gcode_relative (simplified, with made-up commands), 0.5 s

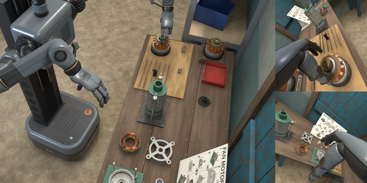R 478 -288 1184, 0 0 -100, 100 0 0, 96, tips 17 -13 122, 29 106 123, 6 107 125, -18 107 121. L 535 423 938, 1 0 -100, -44 90 0, 83, tips 16 3 124, 28 -97 124, 6 -97 125, -13 -40 67. Base. Camera 877 -877 2143, -20 56 -80, 91 41 5

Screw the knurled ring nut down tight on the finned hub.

T2 G91 G1 X-64.2 Y-12.8 Z70.3 A0.0 B0.0 C0.0 S83.5
